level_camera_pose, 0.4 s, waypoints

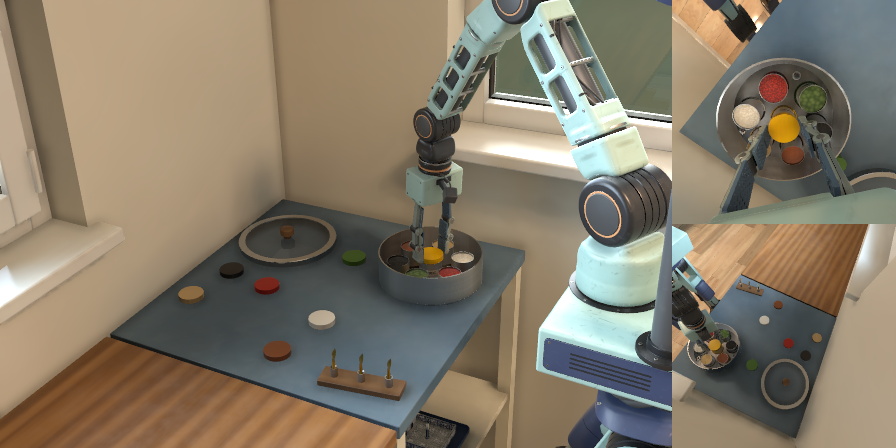R 150 916 1595, -3 100 6, -86 0 -52, 50. Base. Camera 990, -2 47 88, 100 5 0
R537729649497600506414500448050 B500500500

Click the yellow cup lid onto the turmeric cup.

R537732649497600506414500448060
